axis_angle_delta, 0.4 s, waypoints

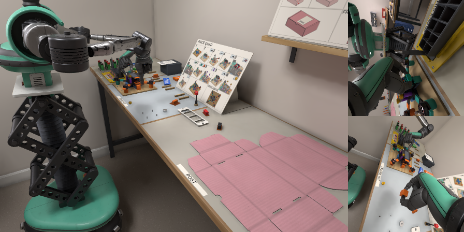R 399 -220 141, 1 0 -100, 34 94 0, 13, tips 13 28 124, 15 66 125, 7 45 64, -10 43 57, -21 41 52. L 446 160 68, 1 -62 -78, 100 3 -1, 10, tips 15 -29 124, 15 -63 125, 7 -45 63, -10 -42 56, -22 -41 51. Base. Camera 62 -1199 494, 41 79 -47, 89 -46 -1

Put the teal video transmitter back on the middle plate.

right position: 0.0 0.0 0.0; gripper: 0.0; thumb: 0.2 0.8 -0.2; index: 0.1 -0.8 -0.2; middle: 0.0 0.0 0.0; ring: 0.0 0.0 0.0; little: 0.0 0.0 0.0
left position: 0.0 -1.0 -0.4; rotation: 0.17 -0.04 0.98 0.5; gripper: 0.0; thumb: 0.1 -0.9 -0.2; index: 0.2 1.0 -0.3; ring: 0.0 0.0 0.0; little: 0.1 0.0 0.0
base: 0.0 0.0 0.0
